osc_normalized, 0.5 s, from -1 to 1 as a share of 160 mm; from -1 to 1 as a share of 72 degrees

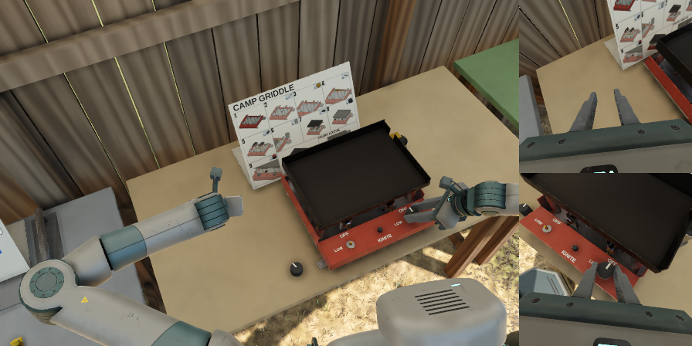R 546 -203 98, 36 43 -83, 76 -64 0, 36. L 570 340 192, 58 0 -81, 0 -100 0, 39. Base. Camera -78 222 1239, 58 1 -82, -6 -100 -5

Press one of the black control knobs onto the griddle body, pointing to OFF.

[0.002, 0.000, -0.073, 0.000, 0.000, 0.000, 0.56, 0.000, 0.000, 0.000, 0.000, 0.000, 0.000, 0.39, 0.000, 0.000, 0.000]
